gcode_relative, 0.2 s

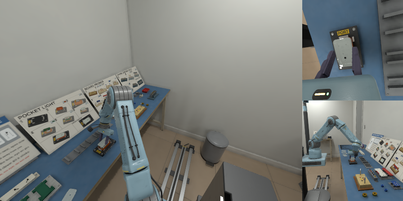R 514 -204 61, -1 53 -85, 100 0 -1, 44. Base. Camera -21 104 691, 38 -76 -52, -90 -44 0

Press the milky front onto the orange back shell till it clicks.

G91 G1 X-0.7 Y0.2 Z-2.0 A0.1 B-0.2 C0.3 S34.2
